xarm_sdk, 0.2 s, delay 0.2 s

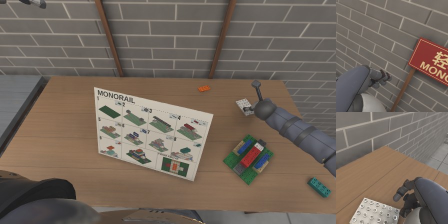R 663 -281 57, 43 27 -86, 52 -85 0, 43, tips 15 7 118, 15 86 119, 6 44 75, -10 40 66, -21 39 59. L 420 369 560, 73 -39 -56, -52 -85 -8, 96, tips 15 12 123, 21 -106 124, 4 -106 125, -13 -107 122, -28 -104 102. Base. Head 13 55. Camera 120 16 681, 55 12 -82, 22 -98 0
right.set_servo_cartesian([663.1, -280.8, 56.7, -179.8, -30.2, 31.5])
right.set_gripper_position(377)
right.move_thumb(14.9, 7.2, 118.4)
right.move_index(14.9, 86.0, 119.5)
right.move_middle(6.3, 43.5, 74.8)
right.move_ring(-10.2, 40.3, 65.7)
right.move_little(-21.1, 39.4, 59.1)
left.set_servo_cartesian([419.9, 368.6, 559.9, -171.5, -55.8, -38.3])
left.set_gripper_position(850)
left.move_thumb(15.0, 12.0, 123.1)
left.move_index(21.1, -105.6, 124.2)
left.move_middle(4.0, -106.2, 125.3)
left.move_ring(-12.6, -106.9, 121.5)
left.move_little(-28.2, -104.4, 102.2)
base.move(0.0, 0.0, 0.0)
head.move(12.6, 55.4)

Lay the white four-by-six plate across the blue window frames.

right.set_servo_cartesian([680.7, -278.0, 50.8, -179.8, -30.2, 31.5])
right.set_gripper_position(378)
right.move_thumb(14.8, 7.1, 118.4)
right.move_index(14.9, 86.6, 119.5)
right.move_middle(6.3, 42.8, 74.3)
right.move_ring(-10.2, 40.2, 65.7)
right.move_little(-21.2, 39.5, 58.9)
left.set_servo_cartesian([420.1, 368.6, 559.9, -171.7, -55.7, -38.1])
